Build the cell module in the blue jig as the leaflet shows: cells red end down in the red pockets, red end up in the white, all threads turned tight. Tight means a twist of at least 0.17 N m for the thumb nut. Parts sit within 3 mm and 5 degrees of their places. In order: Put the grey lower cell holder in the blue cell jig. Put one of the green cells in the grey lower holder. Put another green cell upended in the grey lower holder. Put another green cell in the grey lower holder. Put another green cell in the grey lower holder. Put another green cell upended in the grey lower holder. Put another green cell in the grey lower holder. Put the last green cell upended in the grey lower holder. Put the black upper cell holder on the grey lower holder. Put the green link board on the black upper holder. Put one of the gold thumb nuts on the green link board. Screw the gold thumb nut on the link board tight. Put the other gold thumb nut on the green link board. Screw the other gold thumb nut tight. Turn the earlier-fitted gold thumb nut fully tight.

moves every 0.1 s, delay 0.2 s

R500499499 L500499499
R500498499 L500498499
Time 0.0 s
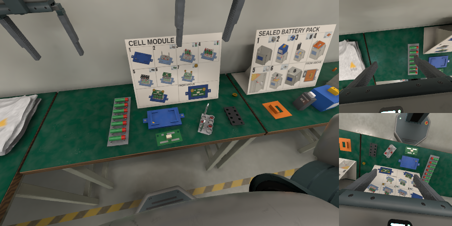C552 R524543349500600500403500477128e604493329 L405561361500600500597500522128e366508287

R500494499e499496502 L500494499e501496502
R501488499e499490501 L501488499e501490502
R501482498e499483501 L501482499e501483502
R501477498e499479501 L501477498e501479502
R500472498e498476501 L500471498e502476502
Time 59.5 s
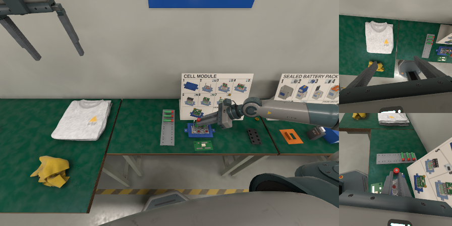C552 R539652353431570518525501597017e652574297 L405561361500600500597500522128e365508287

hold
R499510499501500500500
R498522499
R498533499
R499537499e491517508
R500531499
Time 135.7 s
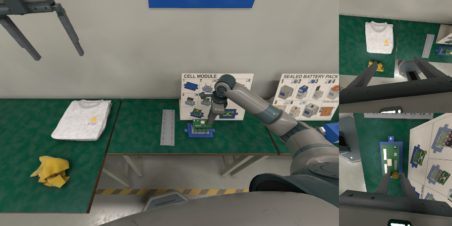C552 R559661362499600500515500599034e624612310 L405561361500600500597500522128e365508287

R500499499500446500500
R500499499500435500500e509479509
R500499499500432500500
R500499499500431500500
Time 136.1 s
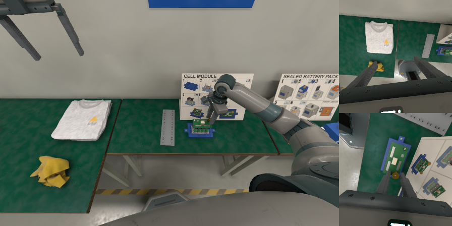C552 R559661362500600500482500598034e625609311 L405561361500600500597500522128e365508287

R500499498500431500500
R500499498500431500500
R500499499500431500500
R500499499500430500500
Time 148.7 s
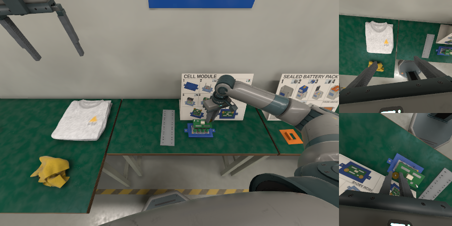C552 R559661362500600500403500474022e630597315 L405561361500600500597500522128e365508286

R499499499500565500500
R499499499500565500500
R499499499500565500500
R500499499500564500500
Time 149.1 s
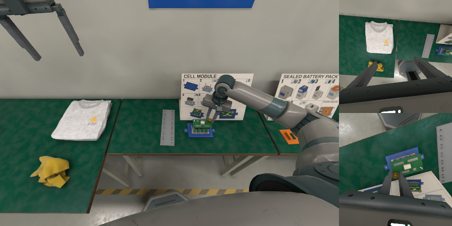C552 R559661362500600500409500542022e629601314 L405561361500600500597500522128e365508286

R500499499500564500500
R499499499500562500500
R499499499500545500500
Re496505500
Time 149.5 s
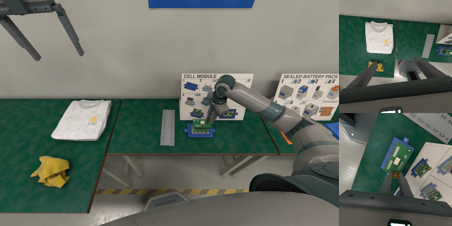C552 R559661362499600500467500594022e626608311 L405561361500600500597500522128e365508286

R500499498500507500500
hold
hold
R499499499500500500516
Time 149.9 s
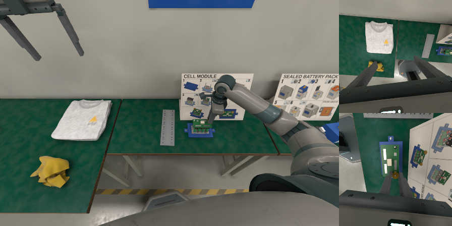C552 R559661362500600500516500599022e624611310 L405561361500600500597500522128e365508287

hold
hold
hold
hold
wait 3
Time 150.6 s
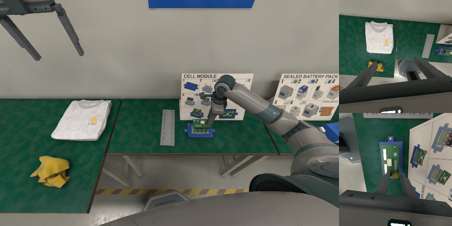C552 R559661362499600500516500599036e624611310 L405561361500600500597500522128e365508287

R505487499500495499500
R511477500500489499500
R525479502501475499500
R537489503500463499500
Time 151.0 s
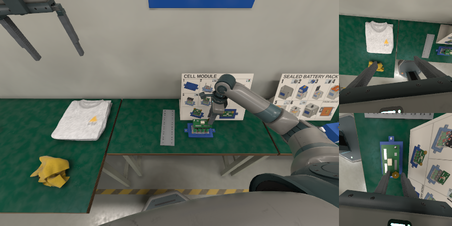C552 R559659362500600500513500599038e624610310 L405561361500600500597500522128e365508287

R546498504500454498500
R549501505501451498500
R550502504502450497500
R551502504503450497500
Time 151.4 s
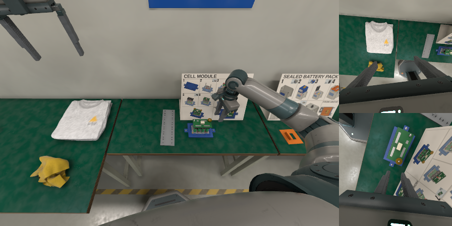C552 R570655364501600501475500597038e634601308 L405561361500600500597500522128e365508287

R552503503504450496500
R553504502506450496500
R554505502508450497500
R555506502510450498500
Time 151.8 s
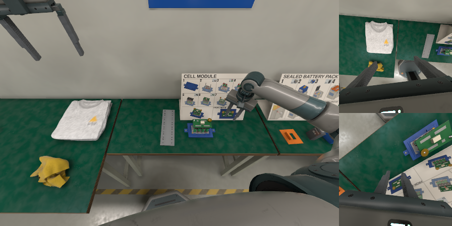C552 R591657366503600507419499558038e645588300 L405561361500600500597500522128e365508287

R556508502512451499500
R556510501514453500500
R550510502514460501500
R543509504514467502500
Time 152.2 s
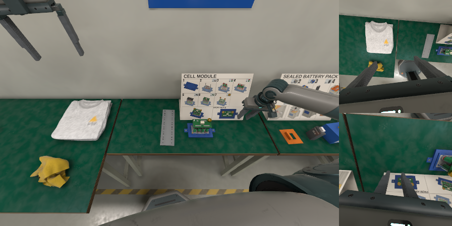C552 R608660367499598518400497508038e657570288 L405561361500600500597500522128e365508287

R537508506513472503500
R533508509512477503500
R531508513511482503500
R529508517511485503500
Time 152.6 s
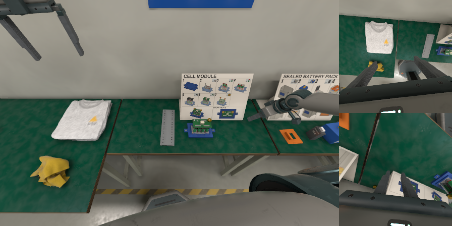C552 R626664369483594531409497460038e661554281 L405561361500600500597500522128e365508287

R527509523510488504500
R524510530510490505500
R514509535508493505500
R503508537506495503500
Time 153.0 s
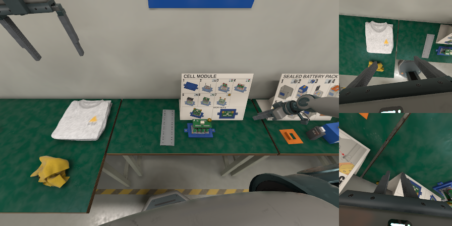C552 R636667375474589538416499445038e661556281 L405561361500600500597500522128e365508287

R491505536504497501500
R484503534
R482502532e485527522
R482503531
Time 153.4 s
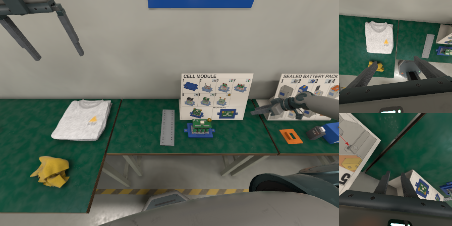C552 R637671389466584542421499439038e657571285 L405561361500600500597500522128e365508287

R483503530
R483503530
R486503528501499500500
R488504526501496500500
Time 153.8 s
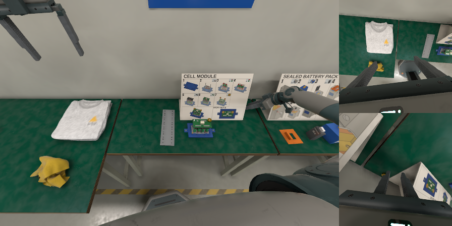C552 R632672400466584543421500438038e652580293 L405561361500600500597500522128e365508287

R491504524500493500500
R494504522500490499500
R498503519500491499500
R501503517
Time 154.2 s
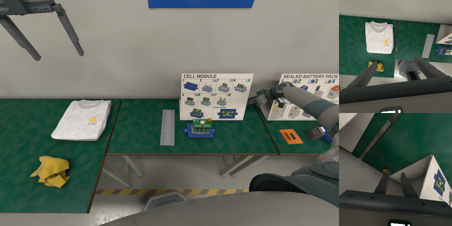C552 R627675411463584541425499434038e645588301 L405561361500600500597500522128e365508287

R505502514501500500500
R508501511501505500500
R510501508500508499500
R510500506500509499500
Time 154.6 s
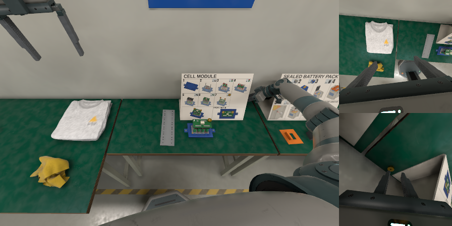C553 R628676417461584539429500430038e636593311 L405561361500600500597500522128e365508286

R507500504500507500500
hold
hold
hold
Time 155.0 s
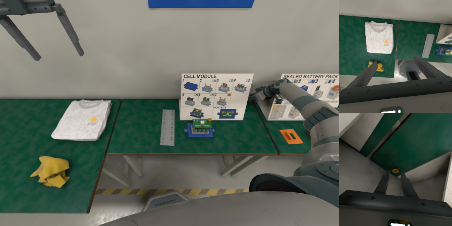C552 R632677419465584542423499437038e635593312 L405561361500600500597500522128e365508286

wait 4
R498497498
hold
hold
hold
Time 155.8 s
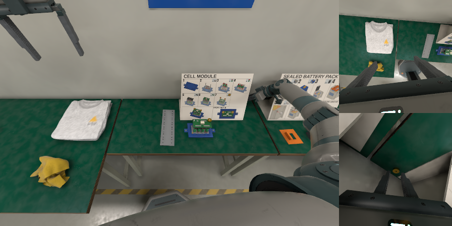C552 R632677419465584542422500437038e635593312 L405561361500600500597500522128e365508286

R499503499500501500500
R499508499500502500500
R499511498
R500509498
